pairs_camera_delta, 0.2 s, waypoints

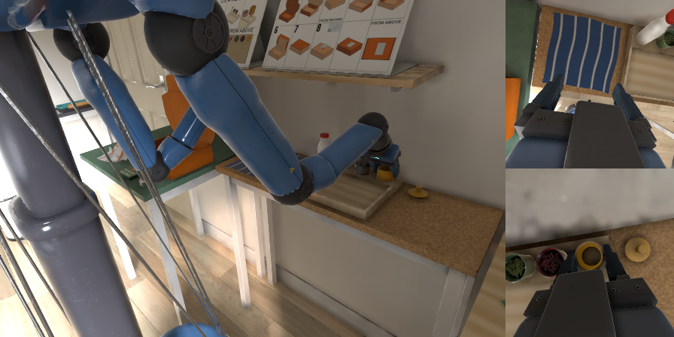R 423 4 981, 47 52 71, 71 25 -65, 51. L -4 -129 1078, 43 59 69, 70 26 -66, 94. Base. Camera 526, -8 -90 -44

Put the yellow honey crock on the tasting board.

R: position x=+0 y=+0 z=+0 rotation rx=+0.0 ry=+0.0 rz=+0.0 grip=+15 | base forward=+0 left=+0 turn_left=+0.0
